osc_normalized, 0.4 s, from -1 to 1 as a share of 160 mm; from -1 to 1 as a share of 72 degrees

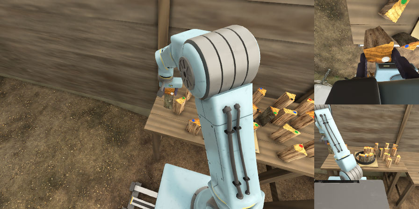R 469 297 242, 0 1 -100, 22 -98 -1, 50. Base. Camera 12 206 732, 59 17 -79, 27 -96 0

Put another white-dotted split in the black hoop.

[0.224, -0.514, 0.107, -0.002, -0.001, -0.521, -0.11, 0.000, 0.000, 0.000]
